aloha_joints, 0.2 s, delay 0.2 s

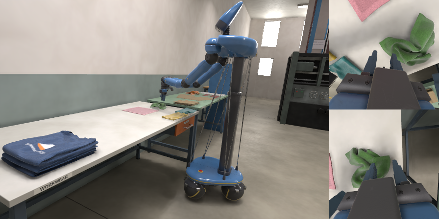R joints -7 38 63 -2 -79 2, 730 -146 926, 37 0 -93, 8 -100 3, 44. L joints -20 41 56 0 -98 65, 631 12 909, 0 0 -100, 70 -71 0, 38. Torso joints 710. Base. Camera -421 1990 1266, 45 -87 -20, -88 -47 7
[-0.354, 0.723, 0.983, -0.001, -1.706, 1.136, 0.40, -0.122, 0.660, 1.098, -0.043, -1.376, 0.036, 0.47, 0.710, 0.000, 0.000, 0.000]

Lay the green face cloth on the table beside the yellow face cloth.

[-0.353, 0.727, 0.990, 0.000, -1.716, 1.134, 0.40, -0.121, 0.665, 1.102, -0.042, -1.386, 0.035, 0.47, 0.690, 0.000, 0.000, 0.000]
